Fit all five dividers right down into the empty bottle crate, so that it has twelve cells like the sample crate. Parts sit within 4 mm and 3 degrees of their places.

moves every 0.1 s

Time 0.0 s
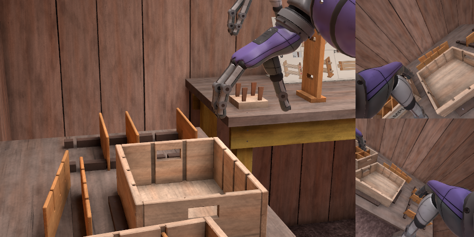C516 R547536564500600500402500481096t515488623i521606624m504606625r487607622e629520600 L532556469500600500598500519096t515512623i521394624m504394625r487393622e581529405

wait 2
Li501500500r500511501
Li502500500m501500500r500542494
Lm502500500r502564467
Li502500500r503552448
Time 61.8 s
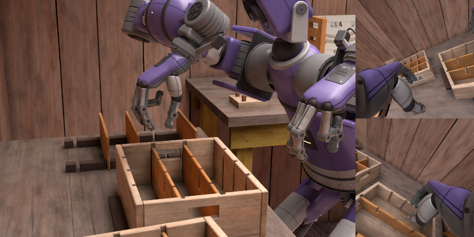C516 R491573502501600491403499474020t515529624i523564625m506564625r490540566e479532579 L555567449492600501582506558063t515493625i524415626m507414625r490460566e642561466

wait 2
R500500500
B499502498
B498506494
B497511490
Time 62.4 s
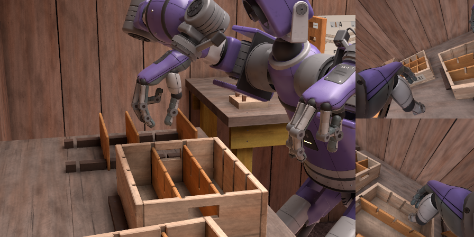C516 R491572502501600491403499475020t515529624i523564625m506564625r490540566e480532579 L555567449492600501582506557063t515493625i524415626m507414625r490460566e642561465

B496516486
B494520483
B493525479
B492528476
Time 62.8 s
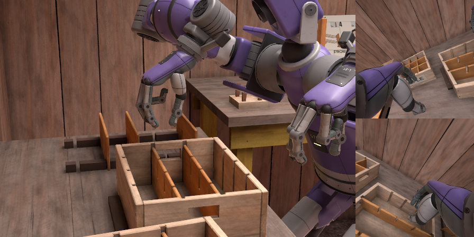C516 R493572502501600491402499479020t515529624i523564625m506564625r490540566e486532579 L555567445493600501584506554063t515493625i524415626m507414625r490460566e643561457

B491531472
B490533470
R500500500 B490536468
B490538467
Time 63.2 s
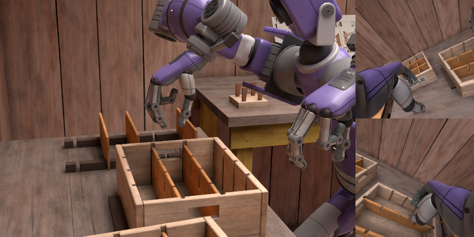C516 R498572501500600491401499488020t515529624i523564625m506564625r490540566e497532579 L554567439493600502589506546063t515493625i524415626m507414625r490460566e643561443

B490539466
B489540465
B489540465
B489539465
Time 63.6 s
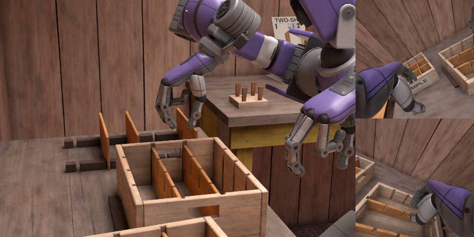C516 R503572499499600491400499498020t515529624i523564625m506564625r490540566e510532577 L553567432493600503593506536063t515493625i524415626m507414625r490460566e641561427

B489538467
B490536469
B491534469
B492530473
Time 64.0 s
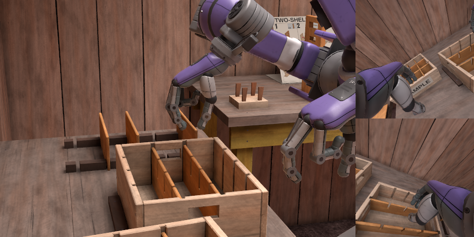C516 R507572497498600491400499506020t515529624i523564625m506564625r490540566e521532574 L551567426493600503596506528063t515493625i524415626m507414625r490460566e638561413

B492527476
B493524479
B494520482
B495517485
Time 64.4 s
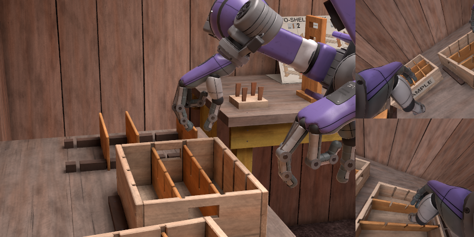C516 R510572495498600491401499513020t515529624i523564625m506564625r490540566e529532571 L549567422493600504597506522063t515493625i524415626m507414625r490460566e635561403

B496512489
B498507494
hold
hold
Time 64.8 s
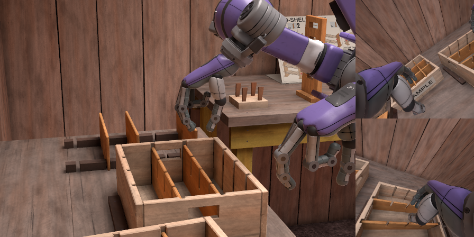C516 R511572495497600491401499516020t515529624i523564625m506564625r490540566e532532570 L548567420493600504598506519063t515493625i524415626m507414625r490460566e634561400

hold
hold
hold
hold
R499500511500499500500i500501500m500501500
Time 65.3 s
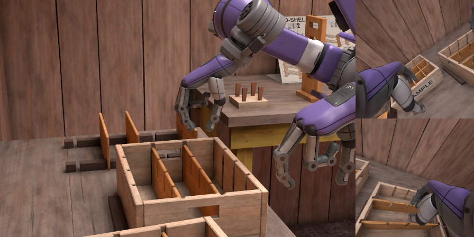C516 R511572495497600491401499516020t515529624i523564625m506564625r490540566e532532570 L548567420493600504598506519063t515493625i524415626m507414625r490460566e634561400

R499501523501498500500
R498502538501496500500
R497502547501495500500
R497501552501495500500e509507555
